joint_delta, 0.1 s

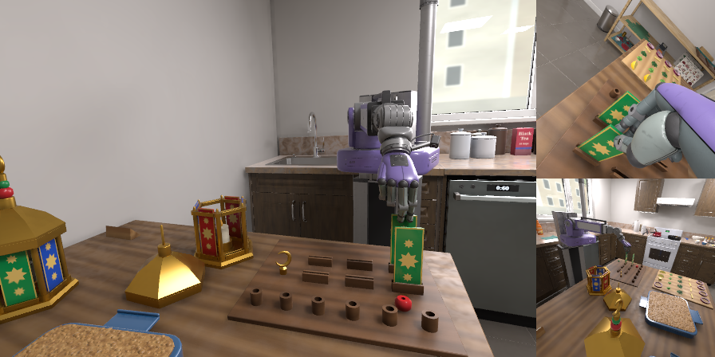R joints -25 88 15 -3 -51 5, 598 264 993, 0 0 -100, 93 36 0, 0, tips 15 42 121, 24 54 121, 6 54 123, -8 29 70, -17 30 61. Torso joints 711. Base. Camera 1231 412 1200, -76 -62 -19, -62 78 -6

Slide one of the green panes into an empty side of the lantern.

R500505500500495500500t511548458i494474486m497472480r500499496l501500498 B500500500
